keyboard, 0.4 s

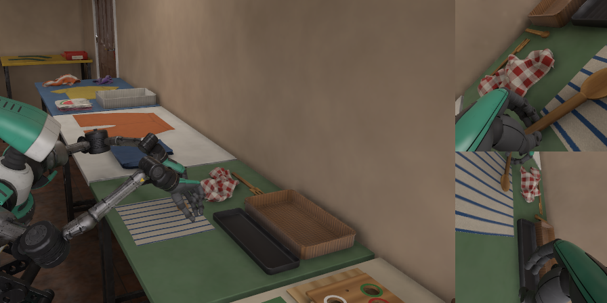R -80 643 1237, 47 87 -16, 32 0 95, 28, tips 15 25 124, 24 69 125, 6 69 125, -10 40 66, -22 39 60. L -179 754 1654, -1 100 0, -96 -1 -27, 12, tips 15 -32 124, 24 -59 126, 6 -59 125, -9 -40 61, -20 -39 55. Base. Camera 768, 1 33 94, 100 -3 0

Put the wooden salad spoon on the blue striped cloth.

L> a2 r32 s7 x12 ring 0 0 -3 little -1 0 -2
